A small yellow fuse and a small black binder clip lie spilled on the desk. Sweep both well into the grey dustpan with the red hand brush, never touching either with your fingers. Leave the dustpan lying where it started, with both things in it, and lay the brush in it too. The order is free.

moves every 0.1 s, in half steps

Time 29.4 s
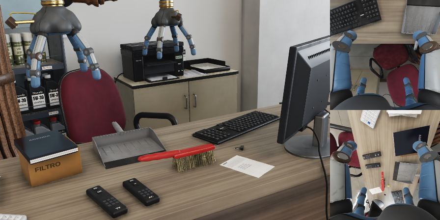C516 R424538492500600500535500594196t500390679i609500679m500609679r391500679e320474480 L500542626500600500465500406195t500610679i610500679m500390679r390500679e397478613

R498498502 L498498502
Le508488490
Le509474476
L498498502e511464465
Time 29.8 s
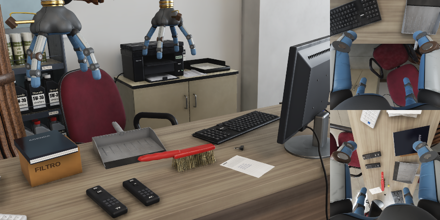C516 R424538492500600500535500594196t500390679i609500679m500609679r391500679e320474480 L501542626500600500465500406195t500610679i610500679m500390679r390500679e397475610

Le513458463
Le515458464
Le516456466
Le516454470
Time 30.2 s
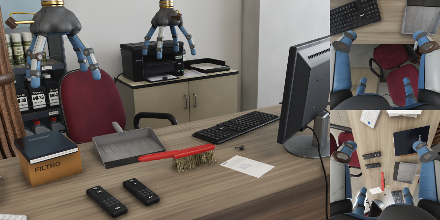C516 R424538492500600500535500594196t500390679i609500679m500609679r391500679e320474480 L501542626500600500465500406195t500610679i610500679m500390679r390500679e399467602

Le519452472
Le519452472
Le521450473
L498498502e522448477
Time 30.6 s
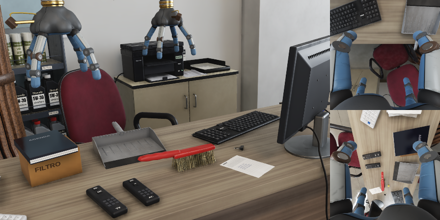C516 R424538492500600500535500594196t500390679i609500679m500609679r391500679e320474480 L501542626500600500465500406195t500610679i610500679m500390679r390500679e402456595

Le523448481
Le523448483
Le526448487
Le524448489
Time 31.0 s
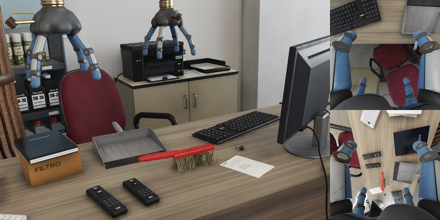C516 R424538492500600500535500594196t500390679i609500679m500609679r391500679e320474480 L500542626500600500465500406195t500610679i610500679m500390679r390500679e406445590

R493496518500500498500t500505500i495500500m500495500r505500500 L496496491t500494500i494500500m500506500r506500500e514458489
R486496544497500496500t500511500i489500500m500489500r511500500 L492492469502500498500t500489500i489500500m500511500r511500500e493478483
R476496574495500495500t500511500i489500500m500489500r511500500 L489488443501500494500t500489500i488500500m500512500r512500500e473490475
R468494602494500491500t500509500i489500500m500489500r511500500 L486484419500500492500t500491500i489500500m500511500r511500500e457492468
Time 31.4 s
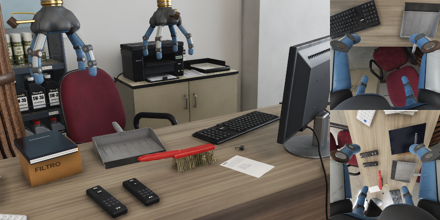C516 R421537503503600498535501594177t500402679i598500679m500598679r402500679e318478483 L499541616503600500465501406176t500598679i598500679m500402679r402500679e404438585

R465494621496502489500t500506500i489500500m500489500r511500500 L483482405500500492500t500494500i489500500m500511500r511500500e448492466
R467494631494502489500t500505500i489500500m500489500r511500500 L482482402500500490500t500495500i489500500m500511500r511500500e449492467
R474494634494500489500t500506500i489500500m500489500r511500500 L482482400500500490500t500495500i489500500m500511500r511500500e449492469
R480494635494500489500t500507500i489500500m500489500r511500500 L484482399500500490500t500493500i489500500m500511500r511500500e452492473
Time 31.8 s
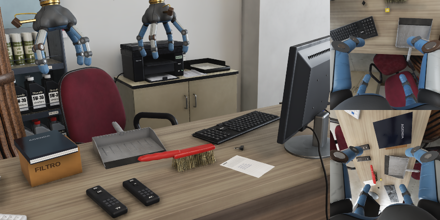C516 R416536528512599493536502593159t500408679i586500679m500586679r413500679e314486492 L496537596509600500466504406158t500592679i586500679m500414679r414500679e391436578

R486496635494500491500t500508500i489500500m500489500r511500500 L485484397500500490500t500492500i489500500m500511500r511500500e454492477
R491494637494500491500t500508500i489500500m500489500r511500500 L485482397500500490500t500491500i489500500m500512500r512500500e459494480
R495494636494500489500t500509500i489500500m500489500r511500500 L481482398500500492500t500491500i488500500m500512500r512500500e462496483
R501494635493500487500t500509500i489500500m500489500r511500500 L482482400500500490500t500491500i488500500m500512500r512500500e465498487
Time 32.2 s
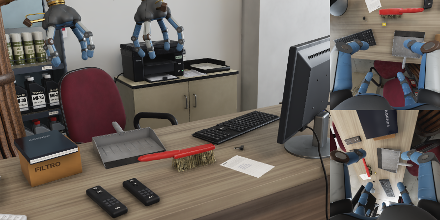C516 R415535557519597488537504593136t500418679i573500679m500573679r427500679e322493504 L492534573516599501466507406134t500581679i573500679m500428679r428500679e380434573

R504494630495500487500t500509500i488500500m500488500r512500500 L483482404500500490500t500491500i488500500m500512500r512500500e471496489
R508494623496500489500t500509500i488500500m500488500r512500500 L484484409500500492500t500491500i488500500m500512500r512500500e478500494
R512496610494500489500t500509500i488500500m500488500r512500500 L485486415500500492500t500491500i488500500m500512500r512500500e485500495
R515496595496500491500t500511500i487500500m500487500r513500500e528522580 L488488431500500492500t500489500i488500500m500512500r512500500e491500498
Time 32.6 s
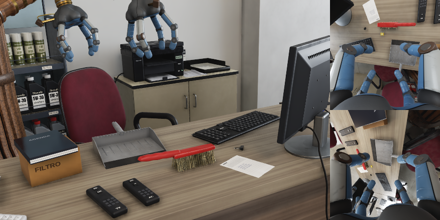C516 R418534585528595483538505593107t500431679i558500679m500558679r442500679e333499521 L489530550524597502467510406105t500568679i557500679m500443679r443500679e373433570

R514496581496500491500t500512500i487500500m500487500r513500500e515520576 L490488439499502494500t500488500i488500500m500512500r512500500e496500499
R513496575496500491500t500512500i494500500m500494500r506500500e519512564 L489488445499502494500t500488500i494500500m500506500r506500500e498500500
R515498573498500490500t500513500i495500500m500495500r505500500e529504551 L489488447499500494500t500487500i495500500m500504500r504500500
R516496570498500492500i498500499m500498499r502500499e537498544 L489490447499500494500t500495500
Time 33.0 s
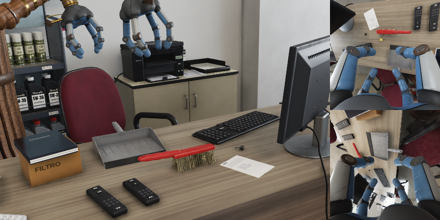C516 R422533600532593481539506592084t500445679i549500679m500549679r451500679e338502537 L487528539527596502467511406084t500555679i549500679m500452679r452500679e371433570

R518496568496500493500t500506498i488500497m500488497r512500497e547490533 L491490447499500494500t500494498i488500497m500512497r512500497
R518496570496500491500t500503500i499500500m500499500r501500500e567476519 L492490449499500494500t500497500i499500500m500501500r501500500
R519496574498500490500t500505499i495500499m500495499r505500499e588464511 L489490445499500494500t500495499i495500499m500505499r505500499
R522496577498498490500t500502500i505500501m500505501r495500501e599456515 L488488441499500494500t500488497i488500496m500512496r512500496
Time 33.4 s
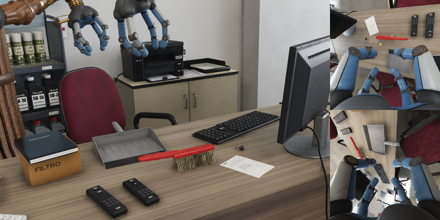C516 R426533615537590477540507592072t500452679i543500678m500543678r457500678e353498543 L485526527531595502468513406072t500549679i543500678m500457678r457500678e371433570

R522496579498498492500e597450525 L488486439499500494500t500498501i504500501m500497501r497500501
R518494568499500494500t500500501e579454527 L490488451t500501501
R512494551499500496500e550470525 L493492465499502496500
R507496527 L494494483
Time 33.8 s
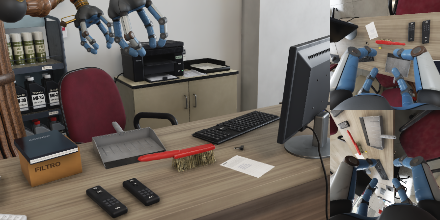C516 R430532630541588475540508591074t500453679i547500679m500547679r453500679e370489550 L483524514534594502468514406072t500546679i546500679m500455679r455500679e374433570

L495496495m500498500r498500500
R500498500
hold
hold
